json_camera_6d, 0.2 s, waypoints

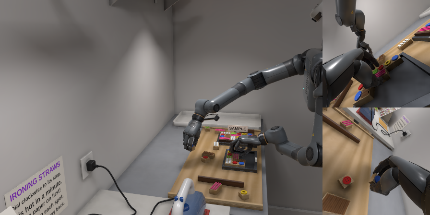R 158 203 1611, -6 94 33, -62 22 -75, 27, tips 17 26 123, 26 70 124, 6 69 124, -13 42 56. L 391 232 1600, -44 82 36, 85 51 -12, 35, tips 17 -22 123, 26 -73 124, 6 -73 125, -13 -40 66. Base. Camera 709, -3 -97 -26
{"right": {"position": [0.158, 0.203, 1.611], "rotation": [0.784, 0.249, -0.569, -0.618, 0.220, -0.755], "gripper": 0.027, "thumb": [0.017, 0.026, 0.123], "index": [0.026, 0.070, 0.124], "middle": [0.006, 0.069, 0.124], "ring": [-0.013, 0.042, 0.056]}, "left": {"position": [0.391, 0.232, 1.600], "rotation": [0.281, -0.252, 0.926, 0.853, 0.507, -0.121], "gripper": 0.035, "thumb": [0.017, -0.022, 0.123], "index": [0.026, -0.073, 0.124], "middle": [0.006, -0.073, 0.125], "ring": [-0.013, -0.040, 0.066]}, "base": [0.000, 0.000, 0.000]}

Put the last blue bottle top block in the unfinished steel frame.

{"right": {"position": [0.158, 0.202, 1.611], "rotation": [0.784, 0.249, -0.569, -0.618, 0.220, -0.755], "gripper": 0.013, "thumb": [0.018, 0.034, 0.121], "index": [0.026, 0.064, 0.123], "middle": [0.006, 0.065, 0.123], "ring": [-0.013, 0.042, 0.056]}, "left": {"position": [0.393, 0.214, 1.596], "rotation": [0.281, -0.253, 0.926, 0.854, 0.507, -0.120], "gripper": 0.036, "thumb": [0.017, -0.021, 0.124], "index": [0.026, -0.072, 0.124], "middle": [0.006, -0.073, 0.125], "ring": [-0.013, -0.040, 0.066]}, "base": [0.000, 0.000, -0.001]}
